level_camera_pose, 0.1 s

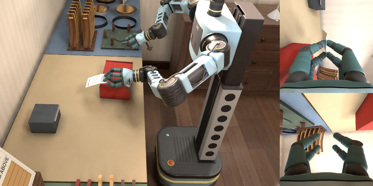R -30 849 1413, -81 54 22, -26 0 -97, 33, tips 18 -25 131, 19 25 131, -19 25 131, -19 -25 131. L -120 842 1060, -98 18 2, -18 -98 1, 0, tips 19 6 130, 19 -6 130, -19 -6 130, -19 6 130. Base. Camera 1803, 3 66 75, 100 -5 0
R492712603419554522474500403033t500500500i500500500m500500500r500500500 L470710515402518502482402501000t500500500i500500500m500500500r500500500 B500500500

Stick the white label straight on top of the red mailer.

Ri500499499 L482710530402517503483402501000t500487494i500516491m500516491r500484491
